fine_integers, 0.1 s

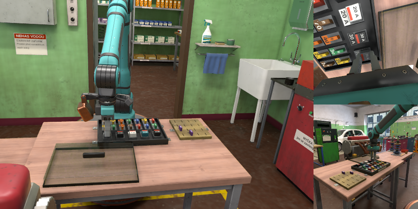R 535 -353 45, 1 0 -100, 89 -45 1, 24. Camera 1367 -802 532, -72 60 -36, 62 78 7
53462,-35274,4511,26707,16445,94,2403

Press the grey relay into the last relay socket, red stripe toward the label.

53457,-35240,3337,26733,16462,112,3
